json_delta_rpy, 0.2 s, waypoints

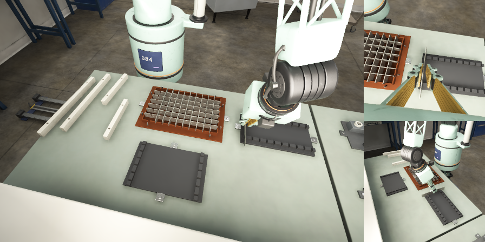R 454 479 53, -42 0 -91, 0 100 0, 13. Camera 909 310 581, -60 -10 -79, -20 98 3

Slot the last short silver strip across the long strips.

{"arm": {"position": {"x": 0.0, "y": 0.0, "z": -0.2}, "rotation": {"roll": -0.2, "pitch": -0.2, "yaw": 0.3}, "grip": 0.00}}
